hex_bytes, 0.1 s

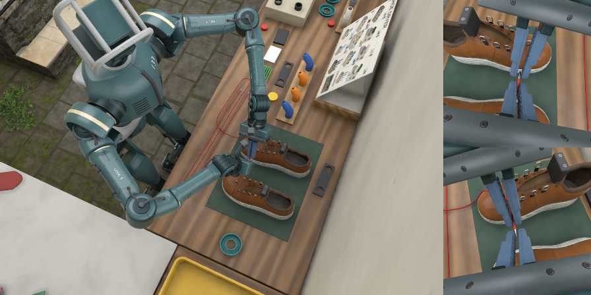R 69 1285 541, 43 81 40, 86 -22 -47, 8. L 86 1288 574, -13 79 -60, -85 22 47, 5. Base. Camera 1392, -2 90 43, 100 2 0

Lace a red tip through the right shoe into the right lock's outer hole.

7E88047AD800800800EB48077F37D98077FE7F5FF4800800800
